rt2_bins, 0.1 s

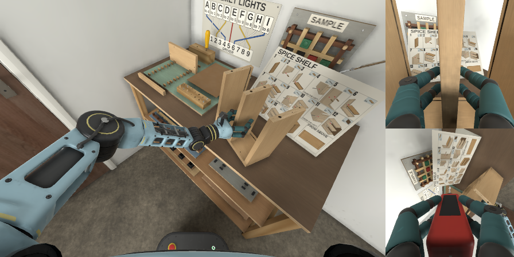R 375 -402 488, 71 1 -70, -61 50 -61, 29, tips 19 -22 129, 19 23 130, -19 26 130, -19 -25 130. L 534 -211 130, 39 -92 1, -92 -39 0, 28, tips 18 22 131, 19 -22 131, -19 -22 131, -19 22 131. Base. Head 0 52. Camera 129 -3 598, 61 0 -79, 0 -100 0

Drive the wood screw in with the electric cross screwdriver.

0 128 128 128 128 128 128 222 128 128 128 128 128 128 128 128 128 128 128 128 128 128 128 128 128 128 190 128 128 128 128 128 128 128 128 128 128 128 128 128 128 128 128 128
